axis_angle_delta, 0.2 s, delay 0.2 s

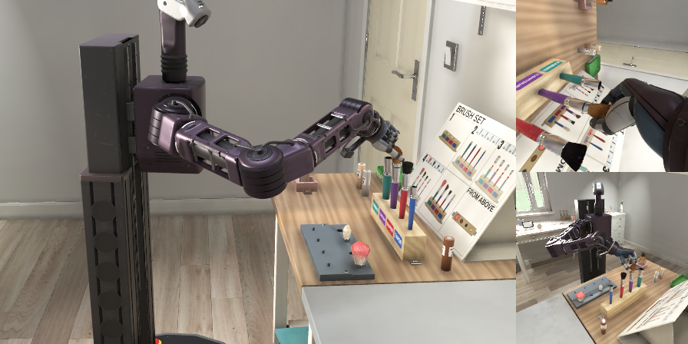R 598 -105 192, 78 7 -62, -12 99 -3, 10, tips 14 23 104, 13 55 105, 5 37 56, -9 35 50, -18 34 46. Base. Camera 351 -1564 637, -5 95 -32, 100 6 1

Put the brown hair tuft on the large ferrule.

position: 0.0 0.0 0.0; gripper: 2.0; thumb: 0.0 -0.7 0.0; index: 0.0 0.7 0.0; middle: 0.0 0.0 0.2; ring: 0.0 0.0 0.2; little: 0.0 0.0 0.1
base: 0.0 0.0 0.0
